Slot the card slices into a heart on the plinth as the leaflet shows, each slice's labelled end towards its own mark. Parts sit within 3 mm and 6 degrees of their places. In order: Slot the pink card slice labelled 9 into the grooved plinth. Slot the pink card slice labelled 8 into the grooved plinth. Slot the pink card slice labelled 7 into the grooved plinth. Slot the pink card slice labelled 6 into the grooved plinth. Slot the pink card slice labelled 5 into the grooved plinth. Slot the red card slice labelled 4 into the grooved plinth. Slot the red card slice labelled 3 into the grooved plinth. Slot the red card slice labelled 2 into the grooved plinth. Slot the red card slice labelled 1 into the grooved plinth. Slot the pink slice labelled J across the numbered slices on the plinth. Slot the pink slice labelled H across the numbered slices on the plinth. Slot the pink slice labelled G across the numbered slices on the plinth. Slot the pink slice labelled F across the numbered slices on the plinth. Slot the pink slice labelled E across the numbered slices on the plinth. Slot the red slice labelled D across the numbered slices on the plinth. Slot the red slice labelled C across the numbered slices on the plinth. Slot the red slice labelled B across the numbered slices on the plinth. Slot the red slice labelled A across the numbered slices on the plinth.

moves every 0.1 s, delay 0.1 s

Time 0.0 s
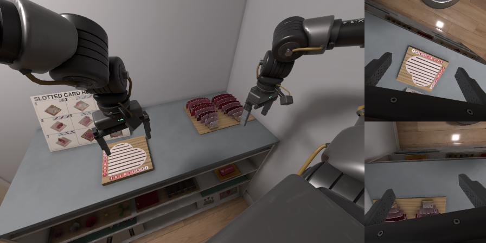C542 R570598364500600500414500449110e615511326 L460589324500600500414500449110e434488270 E469542

hold
R500497500 L500497500
R500490500e500491500 L500490500e500491500
R500481500e500482500 L500481500e500482500
R499474499e500475499 L499474499e500475499
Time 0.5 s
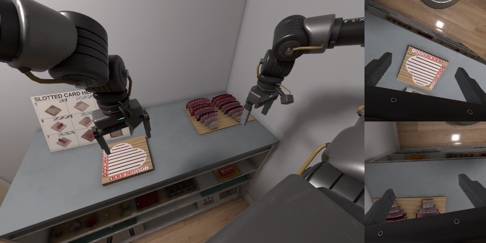C542 R570598364500600500414500449110e615512326 L460588324500600500414500449110e434488270 E469542

R500473499e500475499 L499474499e500475498
R500474499e500475499 L500474499e500476498
R500478500e500478500 L500478500e500478501
R500487500e500483502 L500487500e500483503
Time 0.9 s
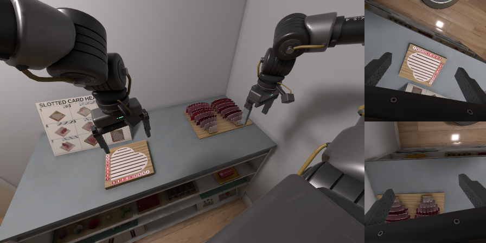C542 R570597364500600500414500449110e615511326 L460587325500600500414500449110e434488269 E469542

Re500492502
hold
L500500500
hold
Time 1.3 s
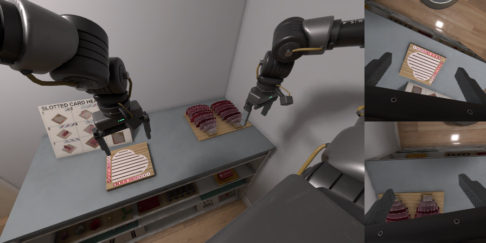C542 R570599364500600500414500449110e615511326 L460589324500600500414500449110e434488270 E469542

hold
hold
Le493503503
Le487507506
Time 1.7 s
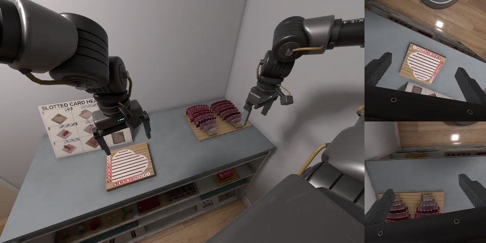C542 R570598364500600500414500449110e615511326 L460588324500600500414500449110e434488270 E469542

R499500500 Le484510508
Le487509506
hold
hold
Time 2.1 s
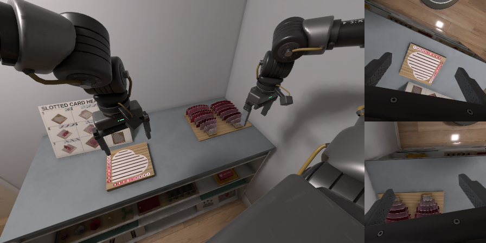C542 R570599364500600500414500449110e615511326 L460589324500600500414500449110e429491272 E469542

hold
hold
B501500503
B502500509
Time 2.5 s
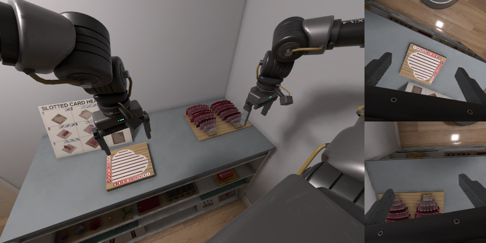C542 R570599364500600500414500449110e615511326 L460589324500600500414500449110e429491273 E469542

B504500517
B507500525
B509500533
R497500501 L497500500 B511500540
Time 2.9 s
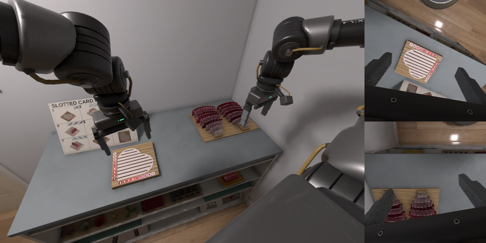C542 R570599365499600500414500449110e616511325 L460588325500600500414500449110e429491273 E469542

B512501547
L498500500 B514501553
B516501559
R499499500 L499500499 B518501565
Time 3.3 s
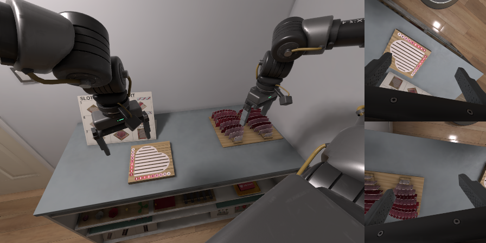C542 R569599364500600500414500449110e617511323 L460589324500600500414500449110e430491273 E469542

B519501570
B520501574
B521502578
R498499499 B522502581
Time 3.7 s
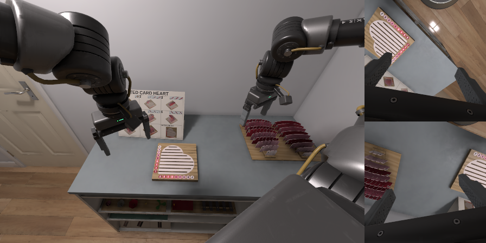C542 R569599365500600500414500449110e618511322 L459589324500600500414500449110e430491273 E469542

B522502583
B523502586
B523502586
L499500499 B523502586
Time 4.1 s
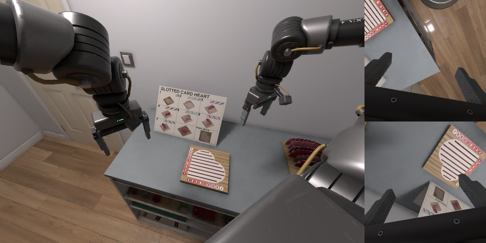C542 R569599365500600500414500449110e618511322 L460589324500600500414500449110e431491273 E469542

B523502586
B523502586
B523502583
B522502582
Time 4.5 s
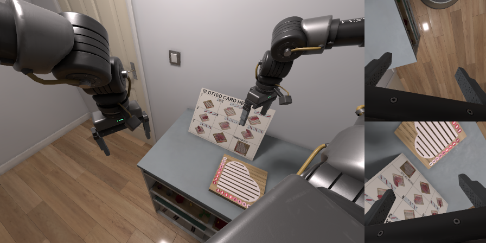C542 R569599365500600500414500449110e618511322 L459589324500600500414500449110e430491274 E469542

B521502578
B520502575
B519502569
B518502565
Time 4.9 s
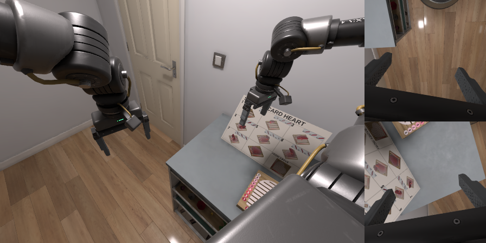C542 R569599365500600500414500449110e617511322 L460589324500600500414500449110e430491273 E469542

R501499499 B516501558
B514501553
B512501547
L502499499 B511501542
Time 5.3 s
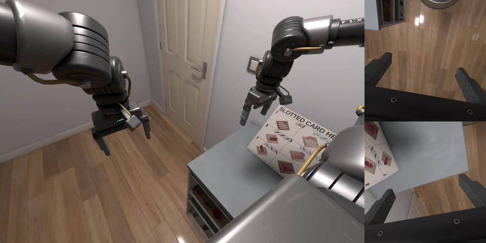C542 R570599365500600500414500449110e617511324 L460589324500600500414500449110e430491273 E469542

R501500498 B509501534
B507501526
R501500499 B504501517
R503499499 L502499499 B502501510
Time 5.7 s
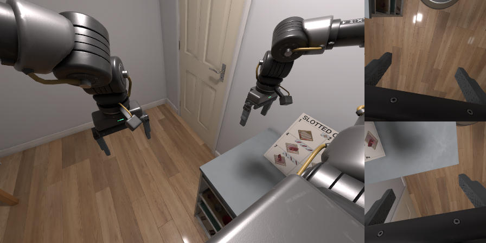C542 R570599364500600500414500449110e616511325 L460589324500600500414500449110e430491272 E469542

B499501504
L502499499 B492501502
R500500499 B482501501
B472501503
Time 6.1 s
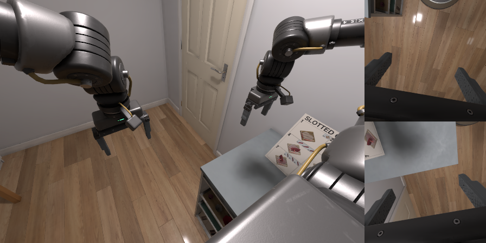C542 R570599364500600500414500449110e615511326 L460589324500600500414500449110e429491272 E469542

B463500506
B453500507
B446500505
B440500504
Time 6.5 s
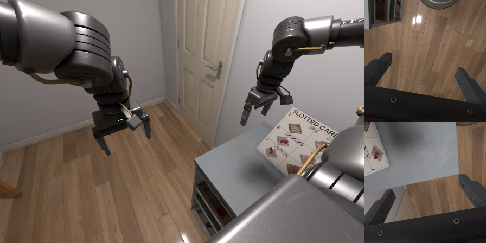C542 R570599364500600500414500449110e613511328 L460589324500600500414500449110e428491274 E469542

B434499505
B430499504
B429499503
B429499501
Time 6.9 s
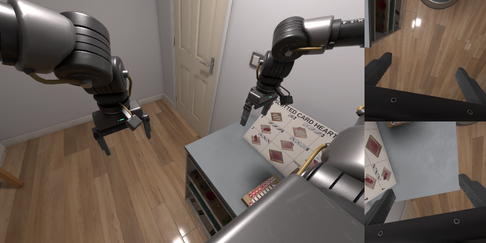C542 R570599364500600500414500449110e613511329 L460589324500600500414500449110e427491275 E469542

B430499501
B431499500
B436499500
B441499500
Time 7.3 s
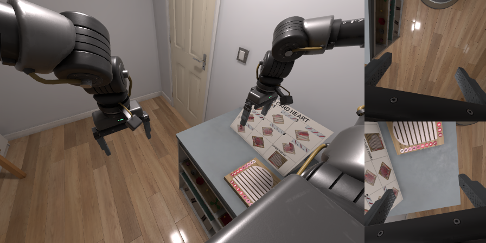C542 R570598365500600500414500449110e613511329 L460588324500600500414500449110e427491276 E469542

B448499499
B455499498
B465499497
B475499497
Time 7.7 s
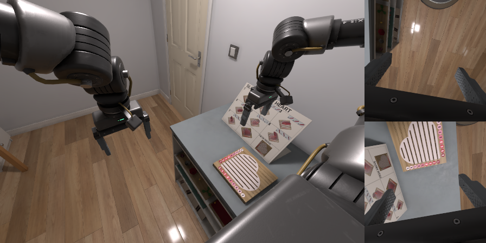C542 R570598365500600500414500449110e613511329 L460588325500600500414500449110e427491275 E469542

B485499498
B494499496
B499499487
B501499472
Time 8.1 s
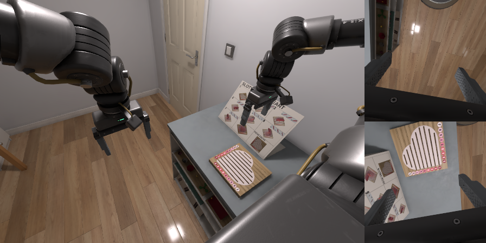C542 R570598365500600500414500449110e614511327 L460588325500600500414500449110e428491273 E469542

R502500500 B501499455
R504500498 L504499499 B500499442
R505500497 B500499434
B500499431
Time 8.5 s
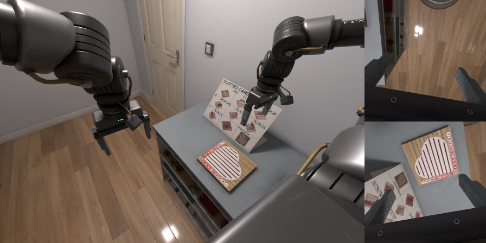C542 R570599364500600500414500449110e612511328 L460589324500600500414500449110e428491270 E469542

L500500500 B500499435
B500499443
R497499500 B500499457
L498500499 B500499474
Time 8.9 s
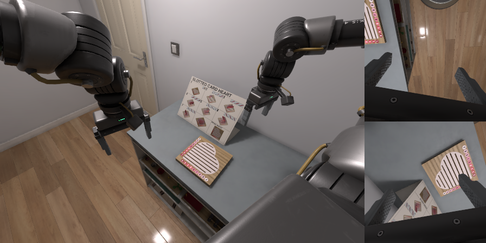C542 R570599364500600500414500449110e613511327 L460589325500600500414500449110e428491271 E469542

R498499500 L498500499
R497499501 L497500499
hold
R498500500
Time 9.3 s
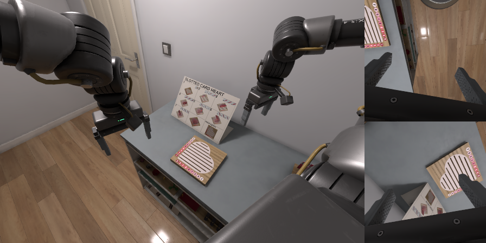C542 R570598364499600500414500449110e615511326 L460589324500600500414500449110e429491273 E469542

hold
hold
hold
hold
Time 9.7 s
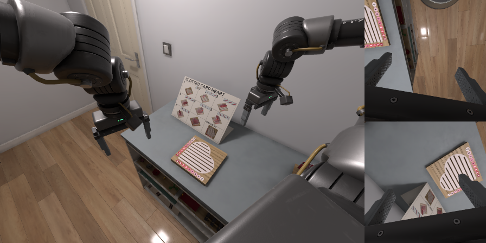C542 R570599364500600500414500449110e614511326 L460589324500600500414500449110e428491273 E469542

hold
B500500500 E499500
E486503
E459508
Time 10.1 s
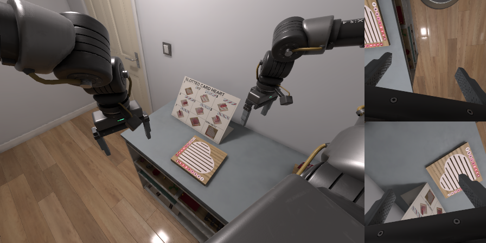C542 R570599365500600500414500449110e615511326 L460589324500600500414500449110e429491272 E469542

E425514
E399519
E389521
E400519
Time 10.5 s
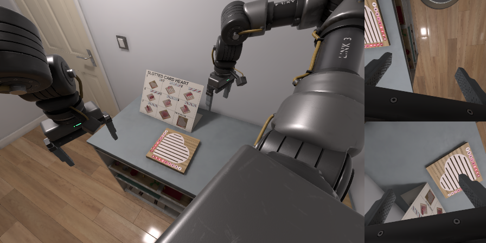C545 R527598380500600500433500426110e581510357 L434588309500600500433500426110e419490250 E452546

E430514
hold
hold
hold
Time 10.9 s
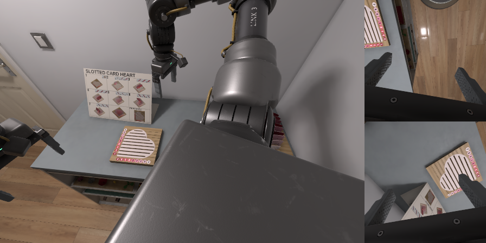C548 R482596382500600500458500409110e541509376 L414586287500600500458500409110e417489227 E435549

hold
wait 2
R510506498500499500460e509502499
R522513496500498500460e518503497
R537522493500497500460e530506495
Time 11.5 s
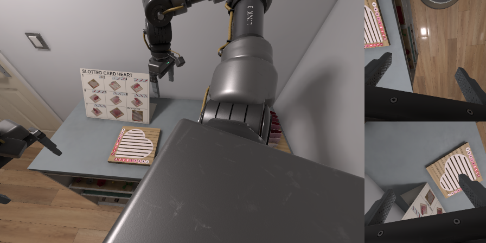C548 R482597382500600500459500409110e540509376 L413586287500600500459500409110e418489226 E434549

R547528491500496500460e540515495
R554534489500495500460e547521493
R556535488500494500460e545516488
R558536488500493500467e540503482
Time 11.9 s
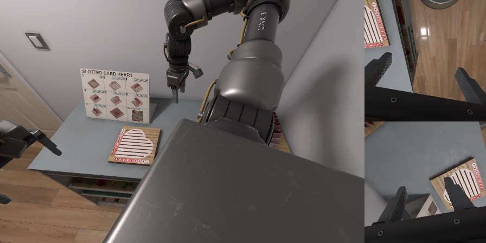C548 R498608379499600500464500407057e555514374 L413586287500600500458500409110e417489226 E434549

R559537487500492499500
R560536487500492499500
R559536487500492499500
R560536488500493500500
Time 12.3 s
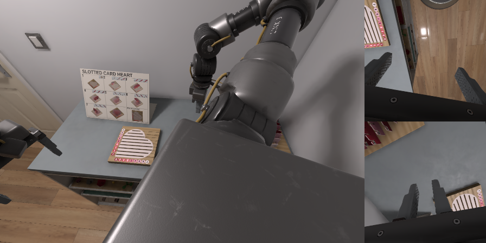C548 R521622375499600500474500403024e569515367 L413587287500600500459500409110e417489226 E434549

R560536489500493500500
R560536489500493499500
R559536488499493499500
R556534488500494499500
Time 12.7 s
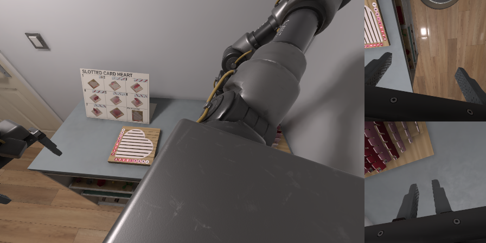C548 R544637370499600500484500401024e577515361 L413587287500600500458500409110e417489226 E434549

R551530489500495500500
R542524491500496500500
R531518493e508511497
R517510496e505507498
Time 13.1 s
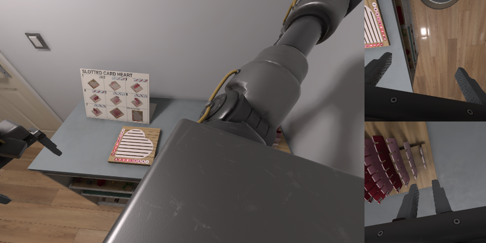C548 R564649366499600500491500400024e582519359 L413587287500600500458500409110e417489226 E434549

Re502503499
hold
hold
hold
